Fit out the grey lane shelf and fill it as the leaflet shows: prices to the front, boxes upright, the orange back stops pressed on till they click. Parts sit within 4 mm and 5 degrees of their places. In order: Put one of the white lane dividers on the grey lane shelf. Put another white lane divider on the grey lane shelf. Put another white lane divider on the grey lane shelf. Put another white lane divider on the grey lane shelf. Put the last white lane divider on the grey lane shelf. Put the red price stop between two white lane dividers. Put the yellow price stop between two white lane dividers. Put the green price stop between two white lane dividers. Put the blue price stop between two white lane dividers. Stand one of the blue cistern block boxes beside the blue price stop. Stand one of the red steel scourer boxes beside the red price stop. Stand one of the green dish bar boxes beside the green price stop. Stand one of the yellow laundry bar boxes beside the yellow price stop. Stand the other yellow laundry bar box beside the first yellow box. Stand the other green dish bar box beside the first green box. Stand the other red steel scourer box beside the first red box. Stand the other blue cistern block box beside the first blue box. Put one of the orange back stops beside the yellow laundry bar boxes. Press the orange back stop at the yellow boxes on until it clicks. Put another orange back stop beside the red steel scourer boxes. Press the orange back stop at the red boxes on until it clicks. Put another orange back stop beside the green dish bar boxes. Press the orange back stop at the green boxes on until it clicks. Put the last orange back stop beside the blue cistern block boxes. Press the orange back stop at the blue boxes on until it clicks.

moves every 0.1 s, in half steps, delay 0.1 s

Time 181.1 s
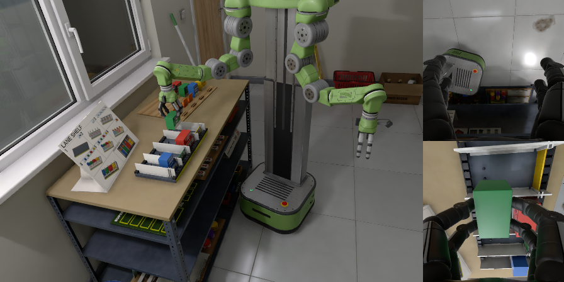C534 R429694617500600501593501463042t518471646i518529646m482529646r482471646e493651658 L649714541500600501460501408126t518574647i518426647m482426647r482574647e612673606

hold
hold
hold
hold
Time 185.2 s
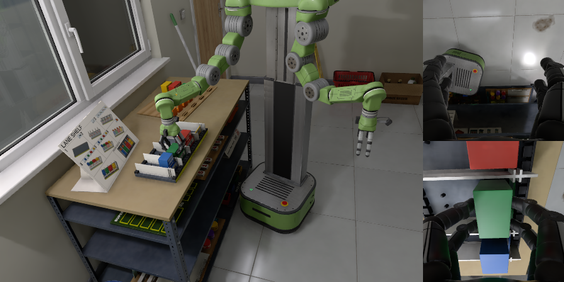C534 R432715568500600500594500466042t518471646i518529646m482529646r482471646e482647627 L649714542500600500461500408126t518574647i518426647m482426647r482574647e613673606

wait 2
Rt500508498i500488497m500489497r500511497
Rt500501500i500499500m500499500r500501500
Rt500499500i500501500m500501500r500499500
Rt500499500i500502500m500502500r500499500
Rt500498500i500502500m500502500r500498500
Rt500498500i500502500m500502500r500498500
Rt500496500i500503500m500503500r500497500
Rt500498500i500503500m500503500
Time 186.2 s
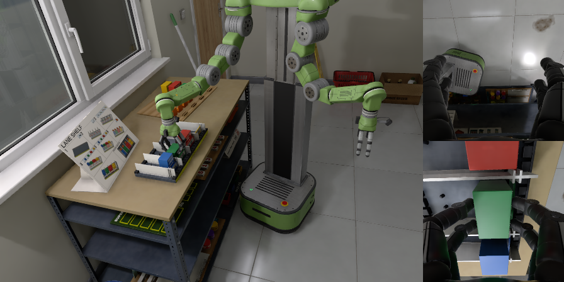C534 R432715568500600500594500466050t518467646i518533646m482533646r482467646e482648627 L649714542500600500461500408126t518574647i518426647m482426647r482574647e613673606

R501486504t500498500r500498500
R501468508
R501452530t500497500i500503500m500503500r500497500
R500444567
R499452601502502500500
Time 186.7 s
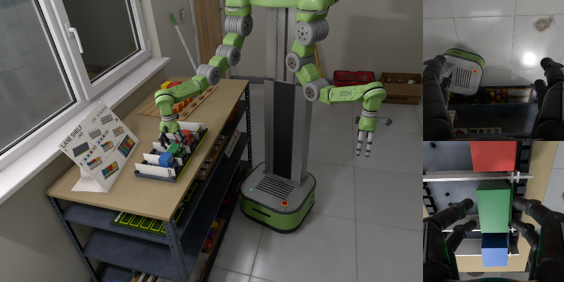C534 R432710570499600500594501466055t518465646i518535646m482535646r482465646e483648629 L649714542500600500461500408126t518574647i518426647m482426647r482574647e613673606

R498470624
R498490636502502498500e526526579 Le500502500
R499498640502502498500
R500500637
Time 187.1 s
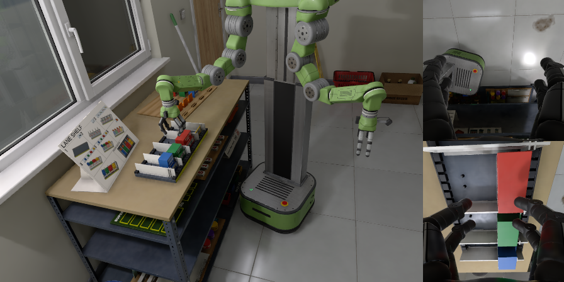C534 R431703594499600499593501464058t518463646i518537646m482537646r482463646e488655645 L650714542500600500461500408126t518574647i518426647m482426647r482574647e613673606

R503504639504504499500
R504502637
R507502639
R509502640502502498500
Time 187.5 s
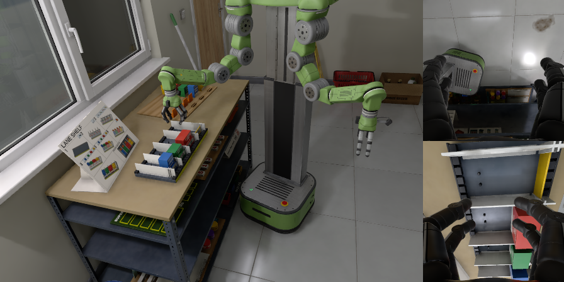C534 R431703621499600499593501462058t518463646i518537646m482537646r482463646e496660661 L649714542500600500461500408126t518574647i518426647m482426647r482574647e613673606

R509502638
R511502638502504498500
R513502638
R515502637504502499500
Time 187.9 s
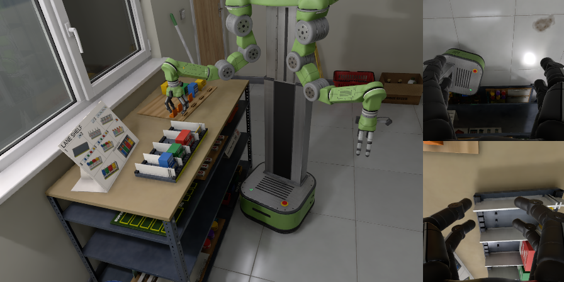C534 R433703650499600499592500461058t518463646i518537646m482537646r482463646e504661673 L649714542500600500461500408126t518574647i518426647m482426647r482574647e613673606

R515502639504502499500
R517502639
R519502639502502500500
R521502636502504500500
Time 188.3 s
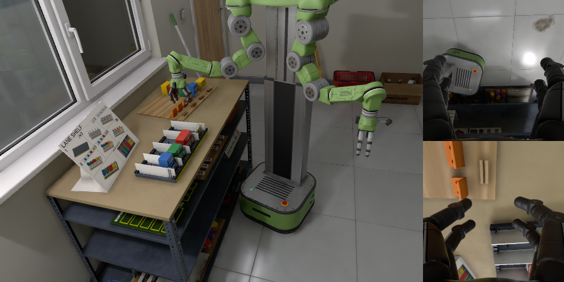C534 R436703678499600499591500460058t518463646i518537646m482537646r482463646e510661680 L649714542500600500461500408126t518574647i518426647m482426647r482574647e613673606

R521502638
R523502638
R523500638504502499500
R525502638502504500500
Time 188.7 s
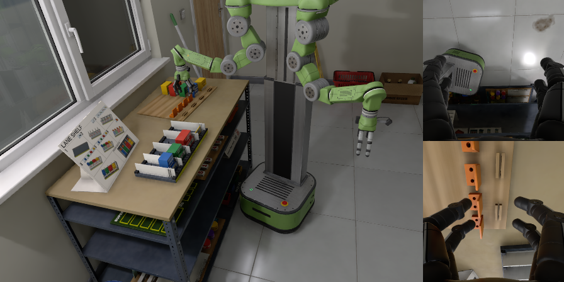C534 R440703706499600499591500458058t518463646i518537646m482537646r482463646e511660685 L649714542500600500461500408126t518574647i518426647m482426647r482574647e613673606

R525500638
R526502632502502500500
R526502621504502499500
R523500600
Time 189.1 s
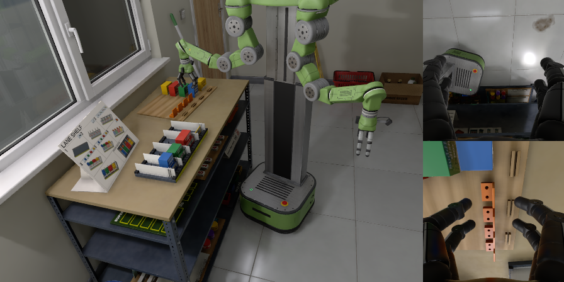C534 R444704733499600499590500456058t518463646i518537646m482537646r482463646e508658693 L649714542500600500461500408126t518574647i518426647m482426647r482574647e613673606

R517500572502502500500
R510500543
R505500518
R501498504502500500500
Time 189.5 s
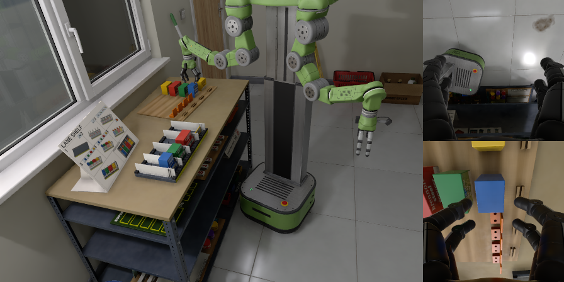C534 R448704749500600499589500455058t518463646i518537646m482537646r482463646e505656700 L649714542500600500461500408126t518574647i518426647m482426647r482574647e613673606

R500498500
hold
hold
hold
